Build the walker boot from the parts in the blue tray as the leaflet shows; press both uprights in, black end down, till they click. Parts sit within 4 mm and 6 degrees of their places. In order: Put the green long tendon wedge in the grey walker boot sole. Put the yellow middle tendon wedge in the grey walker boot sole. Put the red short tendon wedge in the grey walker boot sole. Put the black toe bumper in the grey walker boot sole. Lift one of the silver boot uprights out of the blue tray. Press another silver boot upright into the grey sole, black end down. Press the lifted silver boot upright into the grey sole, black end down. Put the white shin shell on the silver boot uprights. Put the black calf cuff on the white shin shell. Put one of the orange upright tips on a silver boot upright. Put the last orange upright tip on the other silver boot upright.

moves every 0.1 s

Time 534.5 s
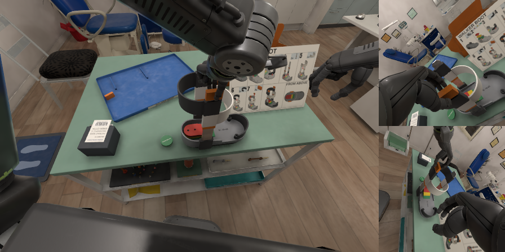C554 R579559317509599496420510559023t512521604i520557605m505557605r492534556l482532550e627536245 L517567328501600503523502403026t512480605i519441606m505442605r491466550l482466544e454490292 E508554

L484474509500498500500t501500500m500499500r500500502l500501504e482494493
L468477519500495500500r500500502e472497496
L450485531500492500500l500500502e462502501
L437492540500490500500r500500502e456506504
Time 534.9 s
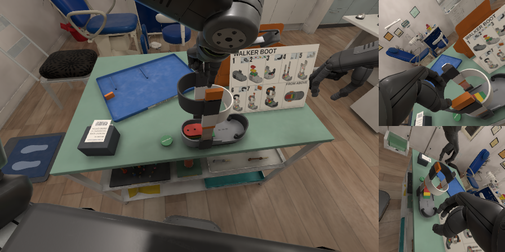C554 R579559317509599496420510559023t512521604i520557605m505557605r492534556l482532550e627536245 L509560334501600503527502404027t513480605i520441605m505441605r491466553l482467548e446489290 E508554

L430497545500489500500r500500502l501500501e454509505
L428499547500488500500l501500501e456512505
L427500547500488500500e459514504
L426500547500487501500r500500501e462516504
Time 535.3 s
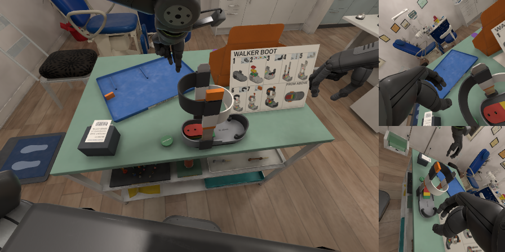C554 R579560317509599496420510559023t512521604i520557605m505557605r492534556l482532550e628536244 L488559348502600502539501408027t513480605i520441605m505441605r491466555l482467550e432492291 E508554

L426500547500488501500e466517504
L426501547500488501500e469518505
L425503546500487501500e472519505
L424508544500487501500e475521506
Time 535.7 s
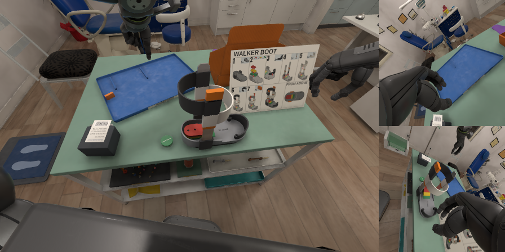C554 R579559317509599496420510559023t512521604i520557605m505557605r492534556l482532550e628536244 L465559363501600501550501414027t513480605i520441605m505441605r491466555l482467550e421498292 E508554

L423516538500487501500e471528509
L423524531501487501500e468532508
L424535521501487501500e464539507
L426544513501488501500e463542504
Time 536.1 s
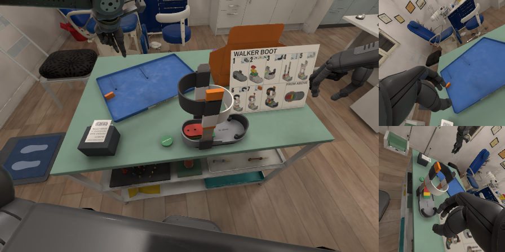C554 R579559317509599496420510559023t512521604i520557605m505557605r492534556l482532550e628536244 L441566374500600501562500422027t513480605i520441605m505441605r491466555l482467550e411507294 E508554

L429551507500488501500e462547502
L432556502500489500500e463549499
L433558499500488500500e466550497
L434559498500489500500e470550495
